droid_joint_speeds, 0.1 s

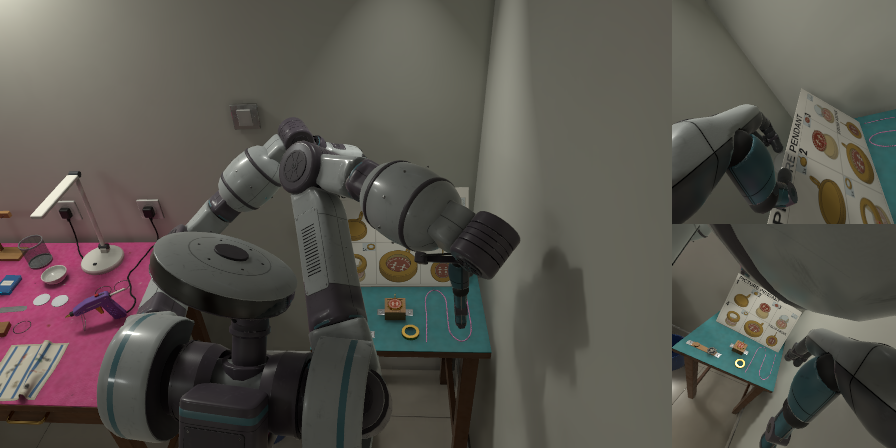R joints 152 -22 55 143 69 116 57, 330 -387 382, 0 0 -100, 100 0 0, 119, tips 21 -14 152, 30 130 154, 6 130 155. L joints 111 21 -49 90 71 -78 4, 825 -82 297, 11 -15 -98, -56 81 -19, 17, tips 25 -32 134, 26 -83 135, 8 -55 83. Torso joints 318. Base. Camera -444 -343 1145, 77 20 -60, 20 -98 -8

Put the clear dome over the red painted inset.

[0.00, 0.00, 0.00, 0.00, 0.00, 0.00, 0.00, 0.00, 0.000, 0.000, 0.000, 0.000, 0.000, 0.000, 0.000, 0.000, 0.000, -0.10, -0.03, -0.19, 0.56, -0.41, -0.23, 0.88, 0.98, 0.000, 0.000, 0.000, 0.000, 0.000, 0.000, 0.000, 0.000, 0.000, 0.000, 0.000, 0.000, 0.00]
